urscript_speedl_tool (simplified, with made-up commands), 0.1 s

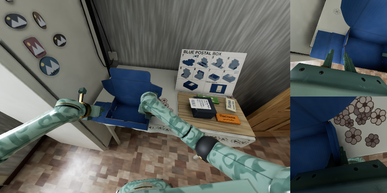R 26 563 336, 3 97 25, 99 1 -17, 9. L -252 474 321, 10 81 58, 99 0 -17, 30. Base. Head -6 49. Camera 1336, 0 75 66, 100 0 0

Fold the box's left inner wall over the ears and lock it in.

right: speedl(in_tool([0.000, 0.000, 0.000, 0.00, 0.00, 0.00]), a=5)
right: rq_move(255)
left: speedl(in_tool([-0.192, -0.104, 0.004, -0.05, 0.52, 0.02]), a=5)
left: rq_move(226)
set_base([0.000, 0.000, 0.00])
set_head([0.00, 0.00])
